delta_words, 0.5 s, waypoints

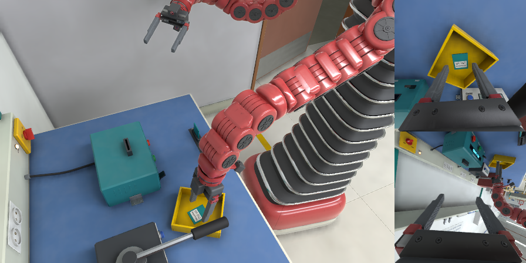R -113 456 780, -35 29 -89, 94 14 -32, 80. L 6 718 365, -18 98 -11, 49 0 -87, 58. Camera 758, 0 74 67, 100 0 0

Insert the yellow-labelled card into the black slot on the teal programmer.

R right 0 L left 2 up 37 away 2 tipnear 2 cw 1 tipleft 4
